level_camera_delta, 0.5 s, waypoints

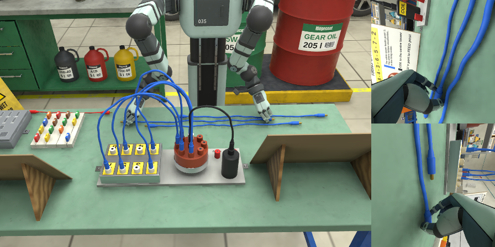R -262 844 1078, -64 77 0, 0 0 -100, 9, tips 13 24 105, 13 56 106, 5 36 62, -9 34 55. L 318 844 1077, 50 87 0, 0 0 100, 8, tips 12 -25 105, 13 -54 105, 6 -37 63, -8 -34 55. Base. Camera 856, -1 63 78, 100 2 0

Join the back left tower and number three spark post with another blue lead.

R500500500500500500491t500512497i501486497m500500499r500500499 L501501500500500500492t501486496i501512497m500500498r500500499 B500500500
